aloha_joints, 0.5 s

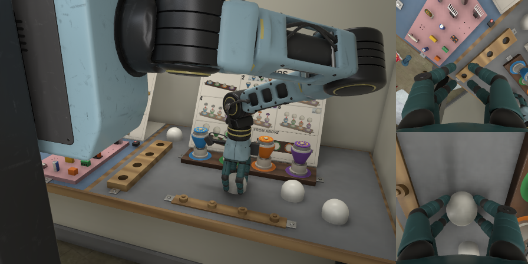R joints 76 56 -109 108 -108 64 -123, 411 -237 19, 0 0 -100, 100 0 0, 38, tips 19 -27 130, 19 27 131, -19 27 130, -19 -27 131. L joints 89 50 -90 121 -92 90 26, 398 148 203, 1 0 -100, 70 -71 0, 19, tips 19 18 131, 19 -18 131, -19 -18 131, -19 18 131. Torso joints 741. Base. Camera -332 -390 469, 87 31 -38, 34 -94 1
[1.548, 0.866, -1.565, 2.110, -1.598, 1.568, 0.454, 0.17, 0.019, 0.018, 0.131, 0.019, -0.018, 0.131, -0.019, -0.018, 0.131, -0.019, 0.018, 0.131, 1.335, 0.978, -1.896, 1.879, -1.880, 1.125, -2.150, 0.34, 0.019, -0.027, 0.130, 0.019, 0.027, 0.131, -0.019, 0.027, 0.130, -0.019, -0.027, 0.131, 0.741, 0.000, 0.000, 0.000]

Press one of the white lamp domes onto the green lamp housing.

[1.548, 0.867, -1.565, 2.112, -1.598, 1.568, 0.454, 0.17, 0.019, 0.018, 0.131, 0.019, -0.018, 0.131, -0.019, -0.018, 0.130, -0.019, 0.018, 0.131, 1.454, 1.034, -1.888, 1.976, -1.802, 1.215, -2.150, 0.19, 0.018, -0.010, 0.125, 0.019, 0.000, 0.121, -0.019, 0.000, 0.121, -0.019, 0.000, 0.121, 0.741, 0.000, 0.000, 0.000]
